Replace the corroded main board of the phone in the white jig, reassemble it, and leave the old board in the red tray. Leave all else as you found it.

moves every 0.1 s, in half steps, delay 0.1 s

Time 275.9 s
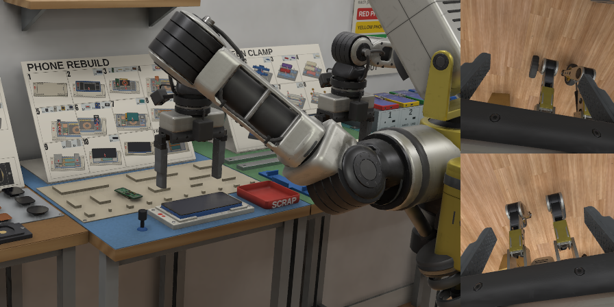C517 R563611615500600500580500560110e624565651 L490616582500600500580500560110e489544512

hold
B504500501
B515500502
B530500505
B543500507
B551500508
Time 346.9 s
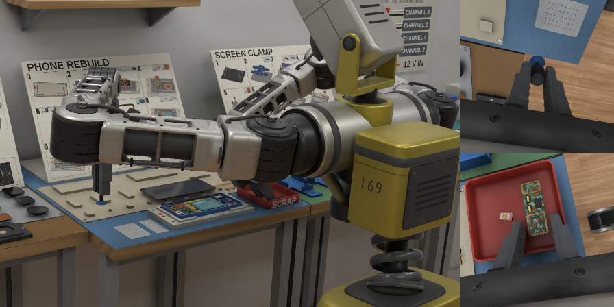C517 R532651662549579538561500421033e559575676 L445633607500600500561500420017e448583535

R500500500500500500500
R500500500
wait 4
R500502500
hold
R501502502
hold
hold
R500492500490500513500
R498478501481500522492
R498462507486502521500e547468525
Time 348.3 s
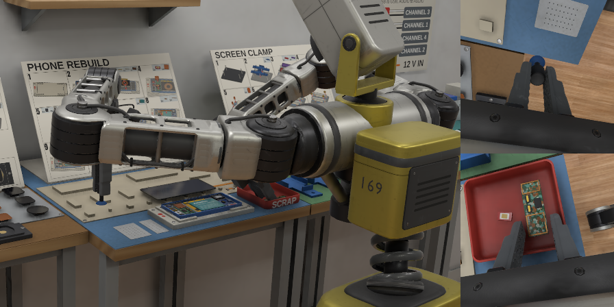C517 R532651662546582535561500421033e562574678 L445633607500600500561500420017e448583535

R497456515491508517500e545466519
R494470522484516528500
R492490529474526542500
R490502533472530549500
R489510531473528546500
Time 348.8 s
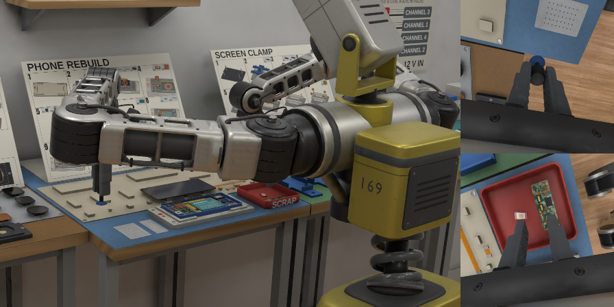C517 R530643667523596516550502414025e580569687 L445633607500600500561500420017e448583535

R491522525482518532500
R496532518493508513500
R499524508
hold
L500500500
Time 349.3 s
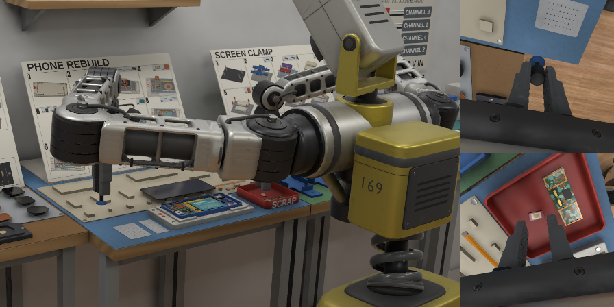C517 R529648673501600500537500407025e595576693 L445633607500600500561500420017e448583535

hold
R500500500
R500508500
R501518502498500501500
R501520502
R501516502
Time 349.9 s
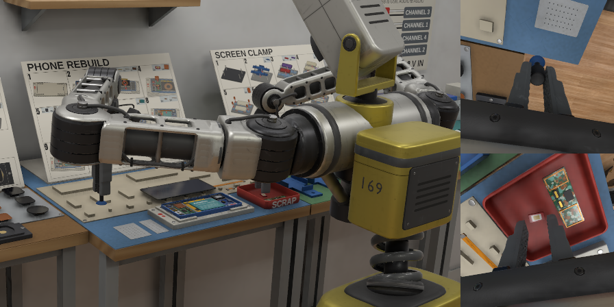C517 R529650673500600500537500407025e595577693 L445633607500600500561500420017e448583535

R500512500
R500508500501500502497
hold
R502502499500500500494
hold
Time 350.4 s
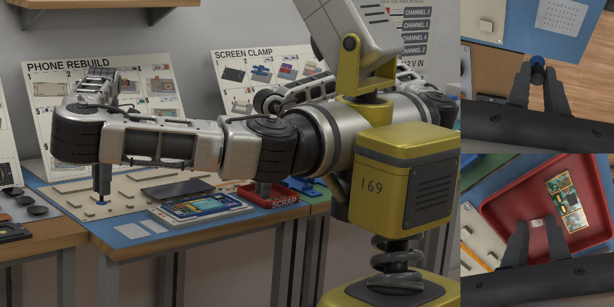C517 R529653673499600500537501407022e595578693 L445633607500600500561500420017e448583535

R500500500
R500492500
R498482497500502500500
R487470487500512500500
R472464471500524500500
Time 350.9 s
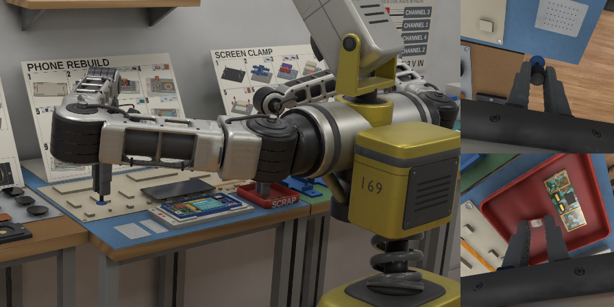C517 R529651673500600500536500407019e596577693 L445633607500600500561500420017e448583535

R453476448500544500500e441476482
R436492430500562500500
R429498424500568500500
R428500419498570501500
R428500419498570501500
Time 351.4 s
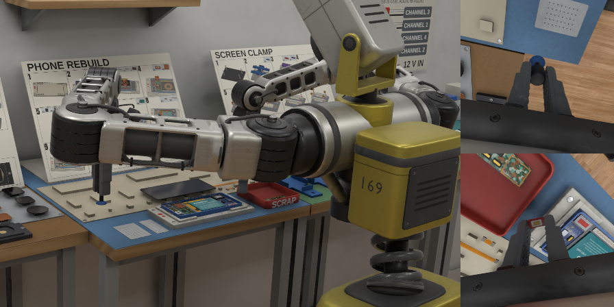C517 R515646658500600500491500400019e578573687 L445633607500600500561500420017e448583535

R426500420500570500500
R428500422500570500500
R433502426500566503500
R447506440500552503500
R463510458500536500500
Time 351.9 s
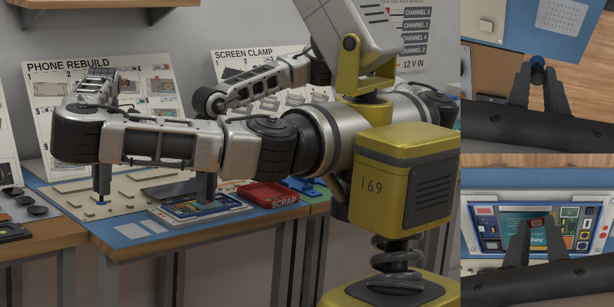C517 R495646636500600500432500427019e555573672 L445633607500600500561500420017e448583535

R481508479500518500500
R494502495
hold
hold
R500506500
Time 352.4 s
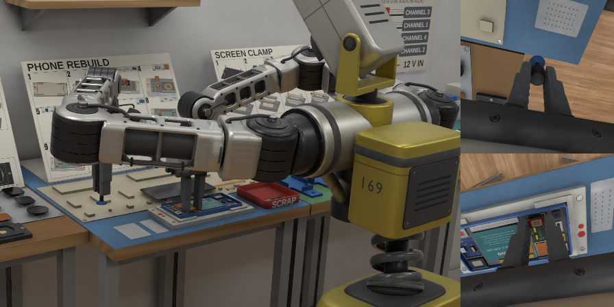C517 R489647630500600500421500439019e550575666 L445633607500600500561500420017e448583535

R501510502
R501508502
R500504500500500500510
R500502500
R500500500
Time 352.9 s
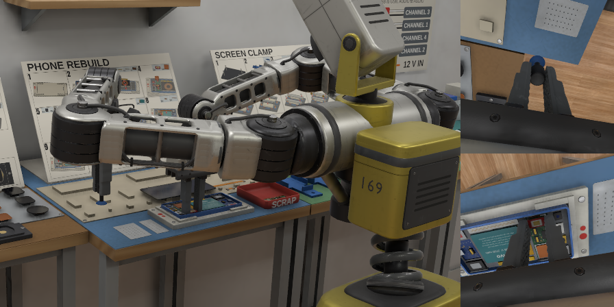C517 R489649631500600500421500439019e549576666 L445633607500600500561500420017e448583535

R500490500
R500482500
R500486500500500500492
hold
hold
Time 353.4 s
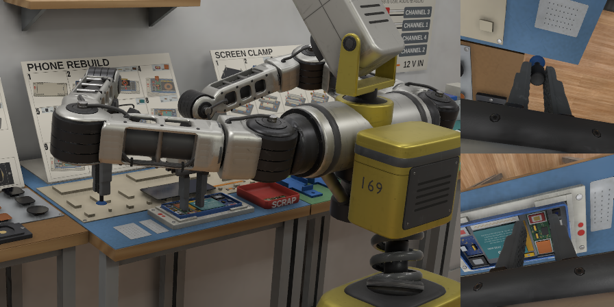C517 R489647631500600500421500439022e550574666 L445633607500600500561500420017e448583535

hold
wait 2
R504488512500496500492
R509476525500486503500
R517480545499464506500
R522492561502446509500e548492546
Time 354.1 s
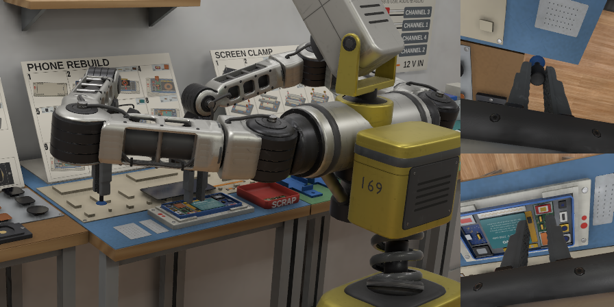C517 R491643634498600500426499432021e552573668 L445633607500600500561500420017e448583535

R525498569502438509500
R528498572502434509500
R529500574502434509500
R527500575502434509500
R529500574502434509500
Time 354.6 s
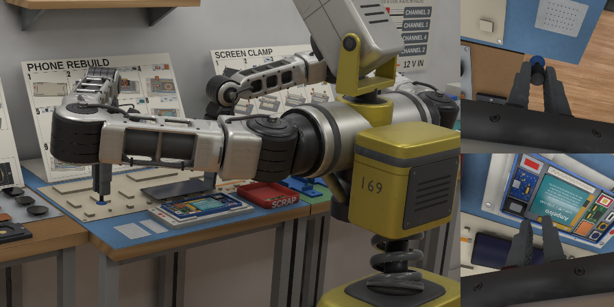C517 R498643654490599498479496402013e567574682 L445633607500600500561500420017e448583535

R529500574502434509500
R529500574500434510500
R528500572500434510500
R527504568503436510500
R524512557502440509500
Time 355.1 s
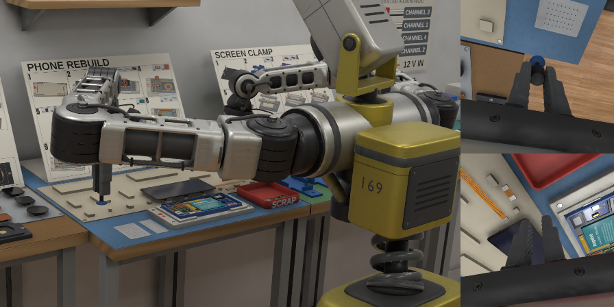C517 R506643675484598490541498409013e585579691 L445633607500600500561500420017e448583535

R515526539501462504500
R506538521e504512502
R503526508e500502500
R501508502e500500500
Re503500500
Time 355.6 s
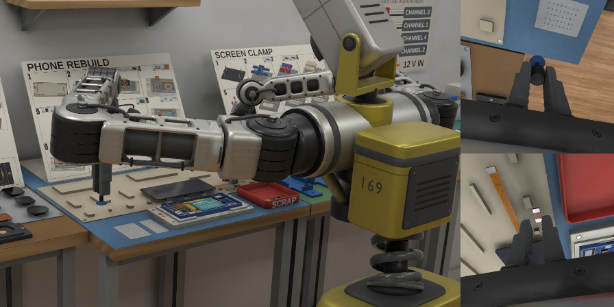C517 R510649682484598487560500420013e590584693 L445633607500600500561500420017e448583535

hold
R500502500
R502512499
R502522496501502502500
R500518497
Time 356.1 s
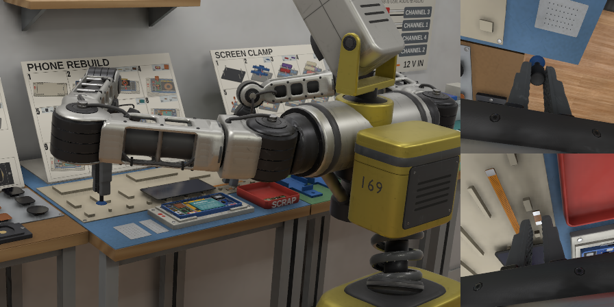C517 R510651682483598487560500420013e590584693 L445633607500600500561500420016e448583535

R500510500500502500487
hold
hold
hold
R500500500
R500492500
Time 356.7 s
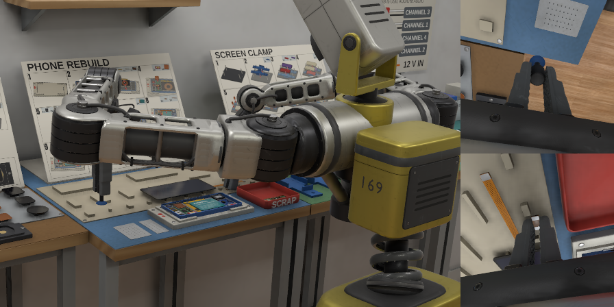C517 R510653682483598488559500419008e590585693 L445633607500600500561500420016e448583535

R499480498
R493468485
R486464465
R477476440500498500500
R469492420
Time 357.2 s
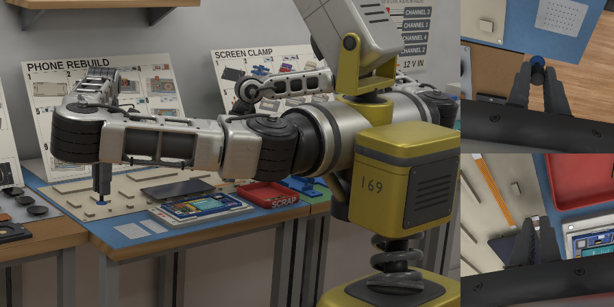C517 R508646676483598488559500419008e589582692 L445633607500600500561500420016e448583535

R463498412
R462498411
R465500411
R465500411500498500500
R464500414
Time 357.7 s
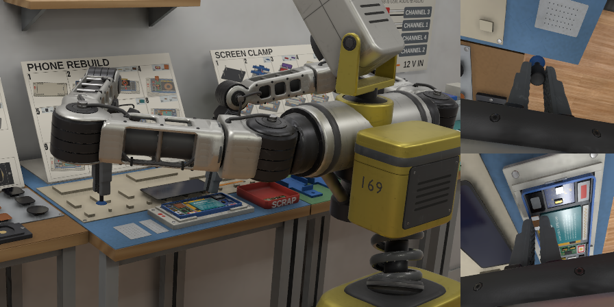C517 R498646652483598488560500420008e574581687 L445633607500600500561500420016e448583535

R466502420
R474506437e456496468
R483510455
R493506478
hold
